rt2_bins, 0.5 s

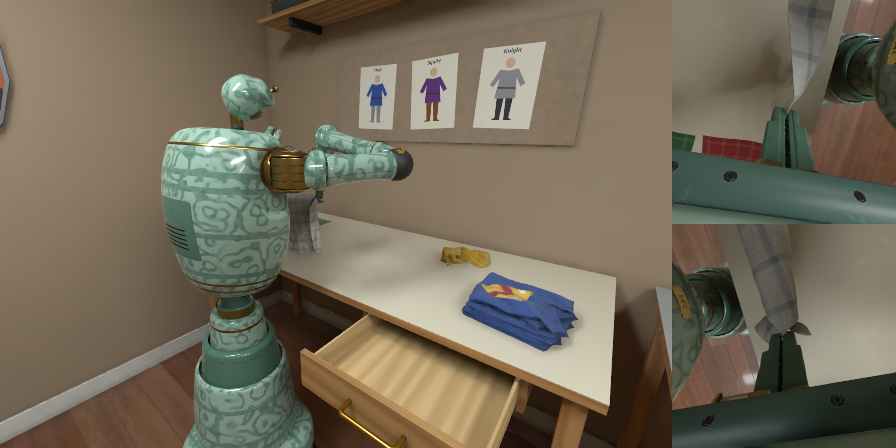R 337 -77 1080, 0 21 -98, 100 -1 0, 1. L 345 136 1082, -1 -24 -97, -100 0 1, 2. Base. Camera -503 -886 1320, 72 63 -29, 65 -76 -1

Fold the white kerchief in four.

0 163 127 88 120 135 130 254 164 128 88 136 140 127 255 128 128 128
